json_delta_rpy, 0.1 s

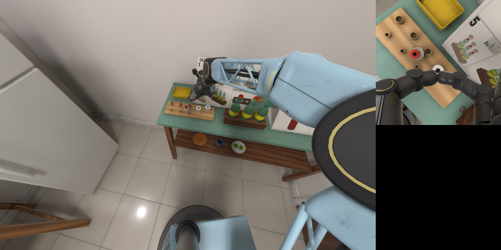R 77 840 145, -12 43 -90, 88 46 10, 0, tips 0 -13 158, 30 115 165, 0 7 160, -30 116 165. Base. Head 83 55. Camera -52 275 674, 7 56 -82, 99 -12 0

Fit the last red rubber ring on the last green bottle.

{"arm": {"position": {"x": -1.8, "y": 0.7, "z": -1.3}, "rotation": {"roll": 0.0, "pitch": -0.1, "yaw": -1.0}, "thumb": {"thumb_x": 0.0, "thumb_y": -4.0, "thumb_z": 1.3}, "index": {"index_x": 0.0, "index_y": 3.1, "index_z": -1.7}, "middle": {"middle_x": 0.0, "middle_y": 5.3, "middle_z": 1.6}, "ring": {"ring_x": 0.0, "ring_y": 3.3, "ring_z": -2.0}}}
